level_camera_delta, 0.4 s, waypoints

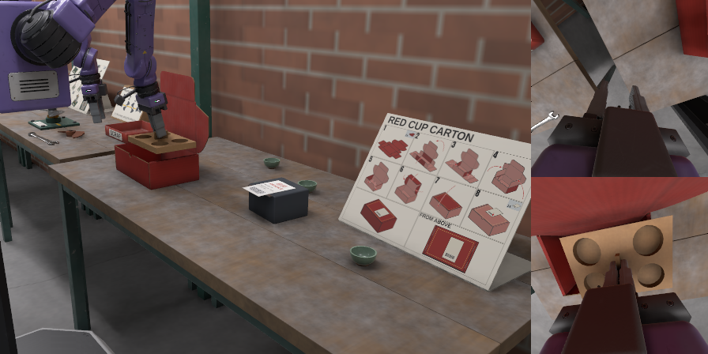R -317 359 1536, 19 97 14, 62 -1 -78, 7. L -577 366 1780, 11 99 8, 6 8 -100, 40. Base. Camera 509, 1 31 95, 100 -2 0

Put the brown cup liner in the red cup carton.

R474498545501500500493 L500500500
